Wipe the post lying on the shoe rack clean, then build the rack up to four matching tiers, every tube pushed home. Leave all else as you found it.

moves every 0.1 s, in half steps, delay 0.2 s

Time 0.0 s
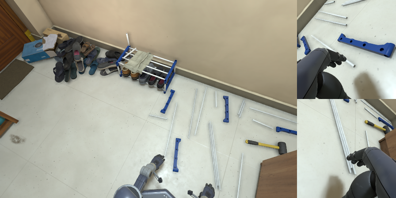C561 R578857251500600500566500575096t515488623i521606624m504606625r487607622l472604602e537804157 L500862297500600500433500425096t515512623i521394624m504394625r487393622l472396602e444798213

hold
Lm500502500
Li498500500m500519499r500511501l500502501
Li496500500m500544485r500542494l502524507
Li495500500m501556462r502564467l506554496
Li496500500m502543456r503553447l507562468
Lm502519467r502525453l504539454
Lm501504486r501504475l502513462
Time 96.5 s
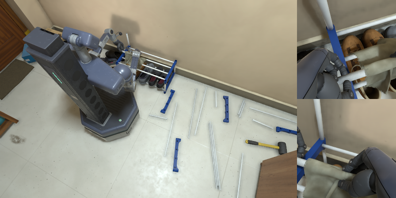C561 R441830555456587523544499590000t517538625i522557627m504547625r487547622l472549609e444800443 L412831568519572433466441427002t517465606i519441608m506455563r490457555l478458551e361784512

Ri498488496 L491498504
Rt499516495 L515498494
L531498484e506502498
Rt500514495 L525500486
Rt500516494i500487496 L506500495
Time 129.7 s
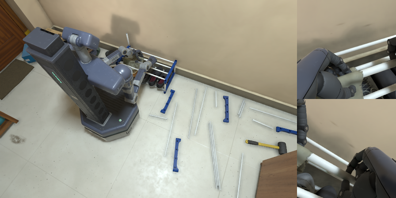C561 R489834534515592537544460580002t518534606i519557607m506545563r490543556l478542551e446806420 L462832545544587478456500410018t515471625i521439626m504437625r487438622l472435609e365800487

Lt500495500i500507500m500505500r500506499l500505500
Lt499494500i500508499m500506500r500506500l500505500
Lt499493500i500510498m500506500r500505500l500505500
Lt500497499i499506498m500506500r500505500l500505500
Li499506498m500506499r500506500l500505500
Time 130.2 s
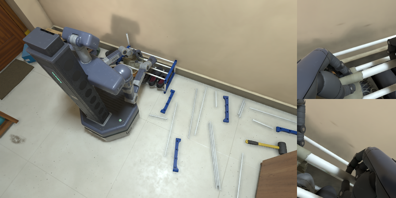C561 R489834534515592537544460581002t517534606i519557607m506545563r490543556l478542551e446806420 L462832545545587478456500410009t515468626i522444627m504445626r487447622l472443609e365800487

Lm500506499l500506500
Lt500489498i499508498m500500499
Lt501484496i499510497m500500499
Lt501479495i499513496m500500499
Lt501483495i499513495
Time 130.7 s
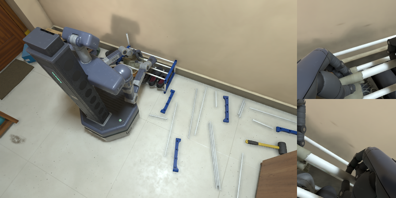C561 R489834534515592537544460581002t517534606i519557607m506545563r490543556l478542551e446806420 L462832545544587478456500410005t515468625i522444627m504451625r487453622l472450609e365800487

Lt501485496i498513496m500501500
Lt501483495i498514496
Lt502481494i498515495m500501499
Lt502480494
hold
hold
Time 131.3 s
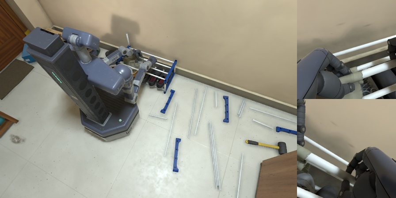C561 R489834534515592537544460581002t517534606i519557607m506545563r490543556l478542551e446806420 L462832545545587478456500410004t515466625i522443627m504451624r487453622l472451609e365800487

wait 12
R495498504 L502498499
R491498504 L503498498
R488500507 L506498495
R489500506 L506500495
R511498494 L506500495
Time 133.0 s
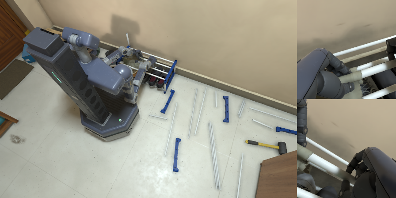C561 R488834534515592537544460580002t517534606i519557607m506545563r490543556l478542551e446806420 L462832545544587478456499410003t514465625i522442628m504451624r487453622l472451609e365800487

R534496482 L506498495
R547496477 L505498496
R549498475 L502498499
R536500481 L503500500
R516500491 L503500500
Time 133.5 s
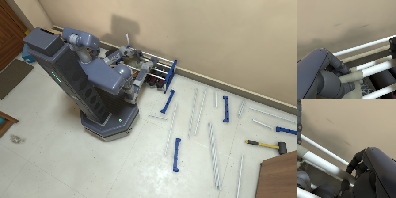C561 R494833531515592537544460581002t518534606i519557607m506545563r490543556l478542551e447806419 L464832544545587478456499410003t516464625i522442628m504451624r487453622l472451609e366799488

R491500504 L502498499
R472500513 L502498499
R462498519 L505498496
R460498520 L508496494
L510498493
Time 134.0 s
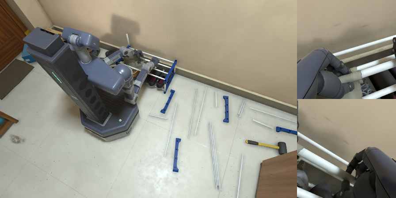C561 R494834531515592537544460580002t517534606i519557607m506545563r490543556l478542551e447806419 L465833544544587478456499410002t514464625i522442628m504451624r487453622l472451609e366799488

R492498503 L510498493
R516498491 L508498494
R536498481 L506498495
R549498475 L503500498
R549498475 L502500499
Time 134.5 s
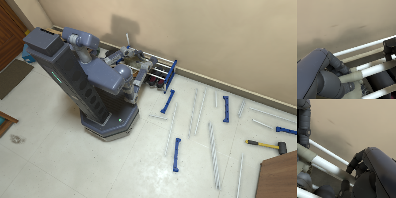C561 R492834532515592537544460581002t518534606i519557607m506545563r490543556l478542551e447806419 L467832543545587478456500410002t515464625i522442628m504451624r487453622l471450610e367799488

R534498482 L500500500
L500498500
R492500503 L503498500
R472500513 L504498499
R460500520 L505498496
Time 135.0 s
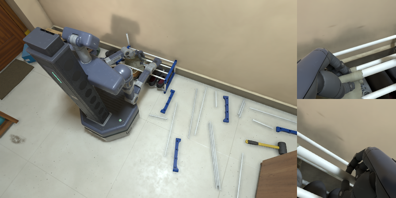C561 R500833528515592537544460580002t518534606i519557607m506545563r490543556l478542551e447806419 L468832542544587478456500410002t515464625i522443628m504451624r487453622l472451609e368799488

R460498520 L507498492
R474498512t505519489i504482488 L510498493
R492498503 L510498493
R516498491 L507498492
R536498481 L505500494
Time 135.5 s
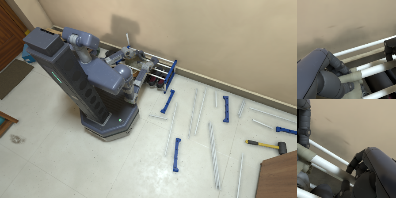C561 R494834532515592537544460580002t518534606i519557607m506545563r490543556l478542551e447806419 L469832542545587478456500410002t514464625i522443628m504451624r487453622l471450610e368798489

R547498477 L505500496
R549498475 L503500500
R535498483 L500500500
L500498500
R491498504 L502498499
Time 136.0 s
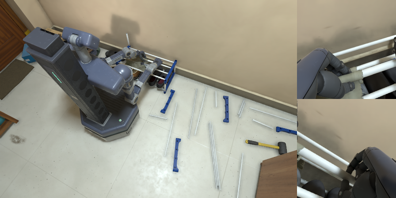C561 R503834527515592537544460581002t519534606i519557607m506545563r490543556l478542551e447806419 L471832541544587478456500410002t516464625i522442628m504451624r487453622l472451609e369798489

R471498515 L503498498
R460500520 L506498495
R460500520 L508498494
R474500512 L508498494
R492498503 L510498493
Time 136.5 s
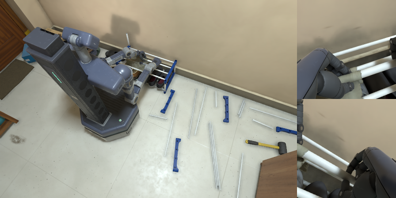C561 R498834529515592537544460580002t518534606i519557607m506545563r490543556l478542551e447806419 L472833541544587478456499410002t514464625i522443628m504451624r487453622l472451609e370798489

R514498492
R532498483
R543498477
R544498479
R529498485
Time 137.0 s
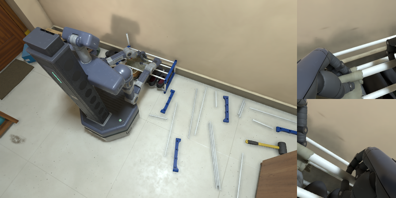C561 R501834528515592537544460581002t519534606i519557607m506545563r490543556l478542551e447806419 L473832540545587478456500410002t516464625i522442628m504451624r487453622l472451609e370798489

R511498494
R486498505
R469498516
R475498514
R491498504
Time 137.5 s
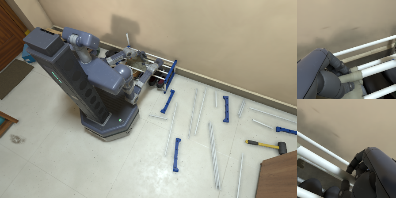C561 R504834526515592537544460580002t518534606i519557607m506545563r490543556l478542551e448806419 L473833540544587478456499410002t515464625i522443628m504451624r487453622l472451609e370798489

R512498493
R529498485
R526498488
hold
R503498498
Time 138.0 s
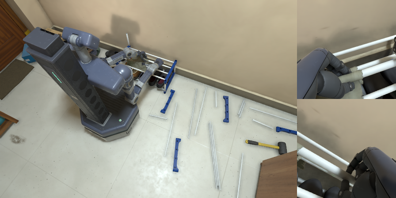C561 R505834526515592537544461581002t518534606i519557607m506545563r490543556l478542551e448806419 L473832540545587478456500410002t515464625i522442628m504451624r487453622l472451609e370798489

hold
hold
hold
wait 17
R482498509
R463498518
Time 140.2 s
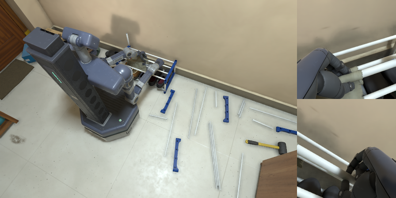C561 R506834526515592537544460581002t518534606i519557607m506545563r490543556l478542551e448806419 L473833540544587478456499410002t515464625i522443628m504451624r487453622l472451609e370798489

R454500522
R456500521
R468500514
R486498505
R512498493
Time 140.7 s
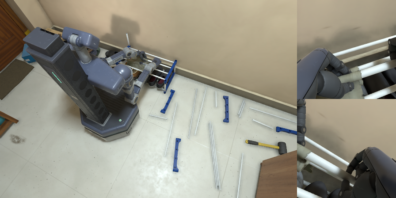C561 R498834529515592537544460580002t518534606i519557607m506545563r490543556l478542551e447806419 L472833541544587478456499410002t514464625i522443628m504451624r487453622l472451609e370798489

R532498483
R547498477
R550498477
R535498483
R512498493
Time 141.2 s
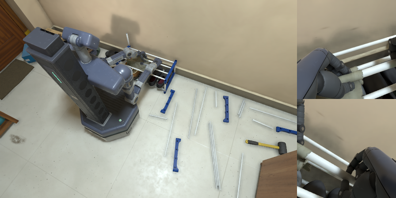C561 R502834527515592537544460581002t519534606i519557607m506545563r490543556l478542551e447806419 L473832540545587478456500410002t516464625i522443628m504451624r487453622l472451609e371798489

R486498505
R471498515
R474498512
R489500506
R512500493t503519489
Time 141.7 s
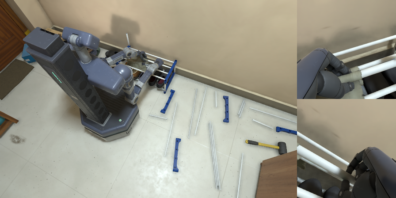C561 R504833527515592537544460580002t518534606i519557607m506545563r490543556l478542551e448806419 L473833541544587478456499410002t514464625i522443628m504451624r487453622l472451609e370798489

R531498484
R526498488
R509498496
R485498506
R470498513
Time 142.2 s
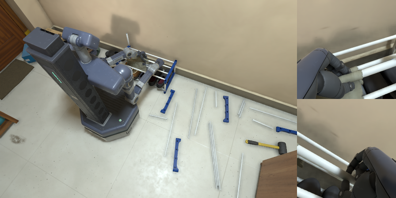C561 R506834525515592537544460581002t518534606i519557607m506545563r490543556l478542551e448806419 L473833540544587478456500410002t515464625i522443628m504451624r487453622l472451609e371798489

R474498512
R489500506
R512500493
R529498485
R526498488
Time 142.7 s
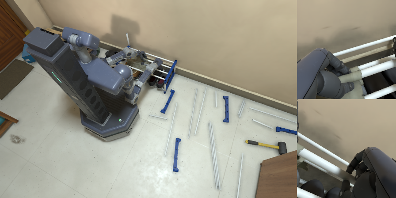C561 R502833527515592537544460580002t517534606i519557607m506545563r490543556l478542551e447806419 L473833540544587478456499410002t514464625i522443628m504451624r487453622l472451609e370798489

R511498494
R486498505
R468498514
R472498513
R491498504
